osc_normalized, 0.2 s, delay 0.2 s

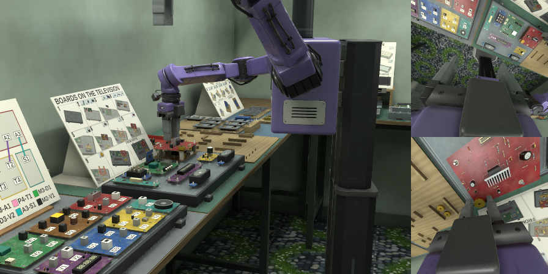R 476 -251 893, 0 0 -100, 49 87 0, 33. L 407 196 1287, 0 0 -100, 0 -100 0, 94. Base. Camera 133 1513 1275, 12 -97 -21, -99 -13 1

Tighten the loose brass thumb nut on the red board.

[0.000, 0.000, 0.000, 0.006, 0.002, 0.704, 0.29, 0.000, 0.000, 0.000, 0.000, 0.000, 0.000, -1.00, 0.000, 0.000, 0.000]
